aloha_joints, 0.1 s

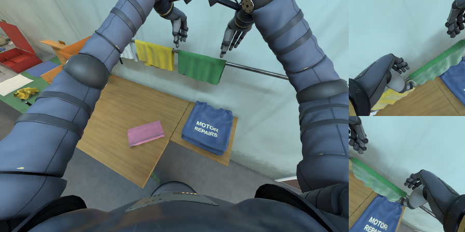R joints 82 39 -51 100 46 -106 63, 612 -230 1321, 12 4 -99, 92 -38 10, 38, tips 15 20 124, 21 73 125, 4 73 125, -13 74 122, -27 76 109. L joints 91 0 -53 49 62 -74 10, 704 -60 1321, 4 -12 -99, -82 56 -10, 38, tips 15 -20 124, 21 -73 126, 4 -73 125, -13 -74 122, -28 -76 109. Torso joints 852. Base. Head -3 54. Camera 123 -3 1553, 58 -3 -81, -5 -100 0
[1.583, 0.004, -0.930, 0.853, 1.083, -1.295, 0.168, 0.39, 0.015, -0.020, 0.124, 0.021, -0.073, 0.126, 0.004, -0.073, 0.125, -0.013, -0.074, 0.122, -0.028, -0.076, 0.109, 1.428, 0.675, -0.885, 1.741, 0.798, -1.853, 1.101, 0.40, 0.015, 0.020, 0.124, 0.021, 0.073, 0.125, 0.004, 0.073, 0.125, -0.013, 0.074, 0.122, -0.027, 0.076, 0.109, 0.852, 0.000, 0.000, 0.000, -0.049, 0.951]

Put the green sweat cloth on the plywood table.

[1.585, -0.014, -0.930, 0.811, 1.081, -1.278, 0.147, 0.39, 0.015, -0.020, 0.124, 0.021, -0.073, 0.126, 0.004, -0.073, 0.125, -0.012, -0.073, 0.122, -0.028, -0.075, 0.109, 1.419, 0.680, -0.886, 1.734, 0.792, -1.837, 1.093, 0.40, 0.015, 0.021, 0.124, 0.021, 0.074, 0.125, 0.004, 0.073, 0.125, -0.013, 0.073, 0.122, -0.027, 0.076, 0.109, 0.852, 0.000, 0.000, 0.000, -0.048, 0.951]
